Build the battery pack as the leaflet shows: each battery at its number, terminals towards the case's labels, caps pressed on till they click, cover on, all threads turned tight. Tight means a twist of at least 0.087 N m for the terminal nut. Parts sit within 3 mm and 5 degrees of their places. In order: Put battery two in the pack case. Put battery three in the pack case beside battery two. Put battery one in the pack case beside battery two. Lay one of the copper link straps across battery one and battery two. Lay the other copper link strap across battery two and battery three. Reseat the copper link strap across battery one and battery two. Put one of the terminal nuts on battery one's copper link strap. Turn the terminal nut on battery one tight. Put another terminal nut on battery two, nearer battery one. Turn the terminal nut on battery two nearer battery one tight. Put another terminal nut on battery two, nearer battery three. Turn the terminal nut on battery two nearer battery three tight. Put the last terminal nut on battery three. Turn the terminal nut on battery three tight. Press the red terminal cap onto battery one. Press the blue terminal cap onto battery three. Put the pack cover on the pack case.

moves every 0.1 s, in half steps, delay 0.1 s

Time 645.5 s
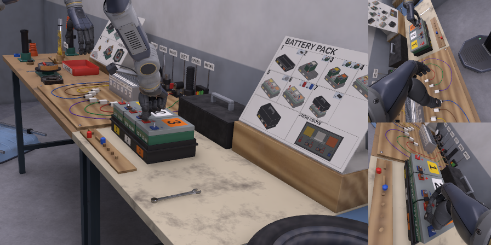C519 R479608559499600500518500598000t518536606i518556608m507545563r490542556l478542551e462500483 L401571657481597518430474566085t515503624i521403625m504403625r488402622l473406607e320533666

R498500498500538500500
R498500498500542498500e509482534
R498500500500556498500e506500523
R498502498500568500500e506514513
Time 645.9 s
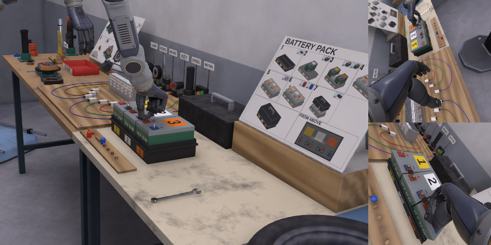C519 R479608559500600501548500588000t517535606i518556608m507545563r490542556l478542551e464494490 L401571657481597518430474566085t515503624i521403625m504403625r488402622l473406607e320533666

R498502498500580500500e503548494
R496502497498588500500e495594471
R496502497498590502500e485624467
R496502497500592502500
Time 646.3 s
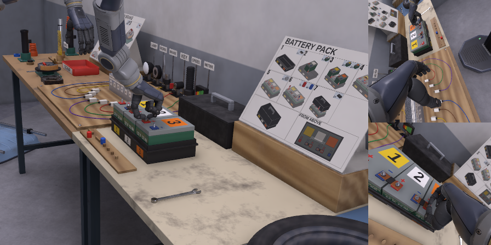C519 R479608558500600500589499546000t517535606i519556608m507545563r490542556l478542551e464504488 L401571657481597518430474566085t515503624i521403625m504403625r488402622l473406607e320533666

R496502497500594500500
R496502499500594500500e498572561
R496502501500592500500
R496502501498592500500e497548568
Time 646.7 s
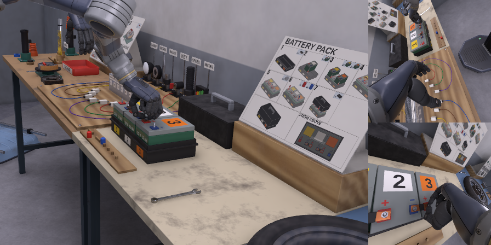C519 R478608558499600500597501477000t518535606i519556608m507545563r490542556l478542551e462524493 L401571657481597518430474566085t515503624i521403625m504403625r488402622l473406607e320533666

R496502499500566498500
R498502500500528498500
R498502500
hold
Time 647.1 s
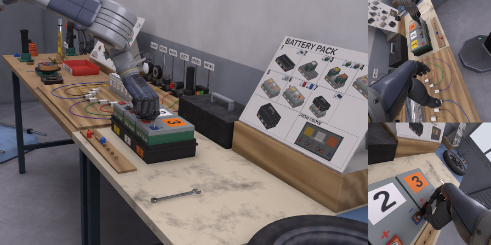C519 R478608558500600499577500436000t518535606i519556608m507545563r490542556l478542551e461531502 L401571657481597518430474566085t515503624i521403625m504403625r488402622l473406607e320533666

Rt500504498r500501500
Rt500502499i501497498
Rt500499500i500501500r500499500
Rt500498500i500502500r500499500
Rt500496501i499503500
Rt500495501i499504500
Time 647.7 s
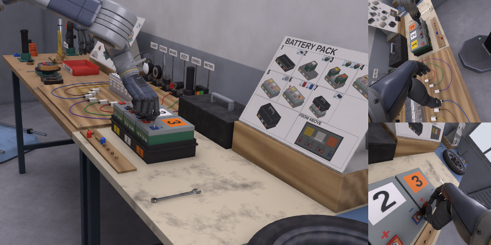C519 R478608558500600499577500436001t518535605i519557608m507545563r490542556l478542551e461532503 L401571657481597518430474566085t515503624i521403625m504403625r488402622l473406607e320533666

Rt500498500i499504500
Ri500504500m500499503r500499502l500499501
R500498500500498500500i500503500m500499506r500499506l501498505e503492505
R500496498500470500500l500499504e507476485
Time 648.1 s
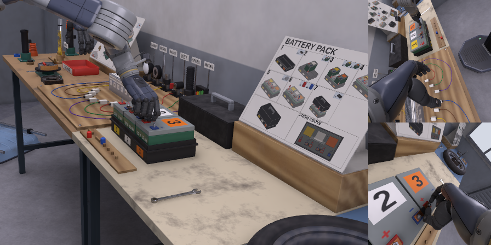C519 R478608558500600500577500436007t518532606i518562608m507544564r490541557l478541551e461531503 L401571657481597518430474566085t515503624i521403625m504403625r488402622l473406607e320533666

R502492498502430500500t500499501m500500506l501498504
R502492498502406500500m499500506r500500502l500499504e508440438
R501492496500398500500r500500502l501499504e504430436
R500494498500398500500e498428437
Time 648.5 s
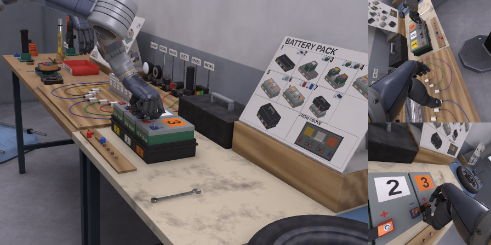C519 R478607558499600500599500485008t518531606i518563608m506543572r490541562l479539557e463519491 L401571657481597518430474566085t515503624i521403625m504403625r488402622l473406607e320533666

R500498500502398500500m500500501r500500502
R500500500502398500500r500500502l500500501e485444441
R500498500502396500500
R502496500502396500500m500500501r500500502
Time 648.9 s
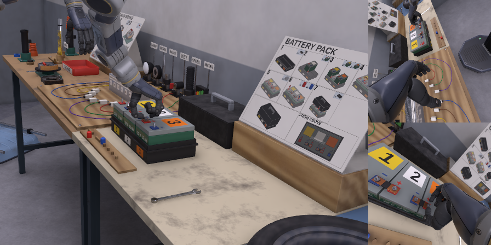C519 R478607558499600499586501550008t518531607i518564608m506543574r490541565l479539559e461509482 L401571657481597518430474566085t515503624i521403625m504403625r488402622l473406607e320533666

R504496503502398500500
R501498504502398500500
R499498504502398500500e515474557
R499496504502398500500e512506540
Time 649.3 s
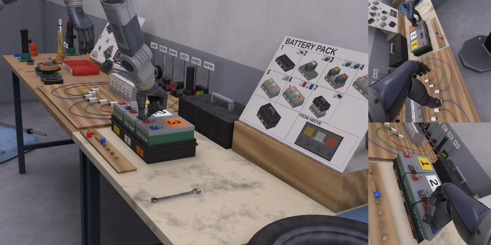C519 R479607559500600499525501597008t518531607i518564608m506543574r491541566l479539559e463494489 L401571656481597518430474566085t515503624i521403625m504403625r488402622l473406607e320533666

R498498500500398502500e510536526
R498498500500398502500e509562520
R498500500500398500500e508578526 Le506500501
R496500499500398500500e505576541
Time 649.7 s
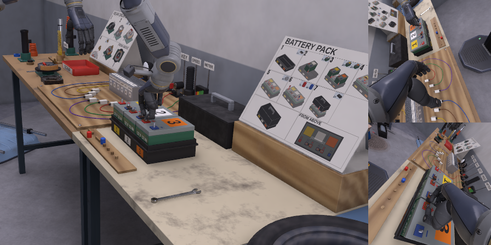C519 R479606560500600500449500586008t518531607i518564608m506543574r491541566l479539559e466500495 L401571657481597518430474566085t515503624i521403625m504403625r488402622l473406607e320533666

R496500499500400502500e504568563
R496502501500400502500
R493502503500398500500
R493504503500398500500
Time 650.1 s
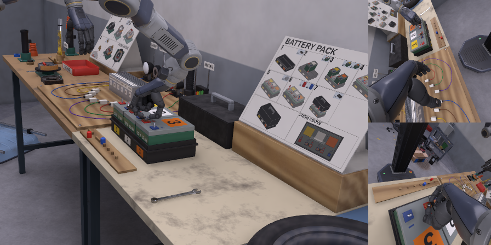C519 R478607559500600500404499526008t518531607i518564608m506543574r491541566l479539559e466513507 L401571656481597518430474566085t515503624i521403625m504403625r488402622l473406607e320533666

R494506501500398500500e491520582
R496506501500428500500
R498502502500470500500
hold
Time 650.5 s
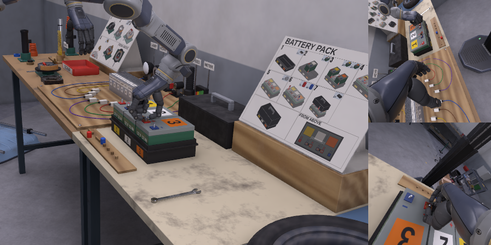C519 R478608559499600500410499457008t518531607i518564608m506543574r491541566l479539559e465516523 L401571657481597518430474566085t515503624i521403625m504403625r488402622l473406607e320533666

hold
hold
hold
hold
R496500499
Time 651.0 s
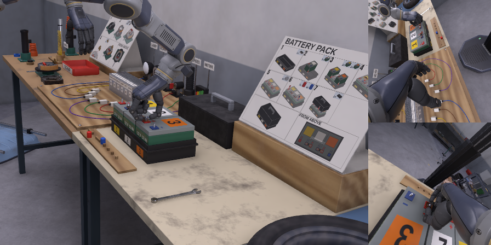C519 R478608559499600500410499457008t518531607i518564608m506543574r491541566l479539559e465516523 L401571657481597518430474566085t515503624i521403625m504403625r488402622l473406607e320533666

hold
R496498499
hold
hold
Rt499505500i500495500
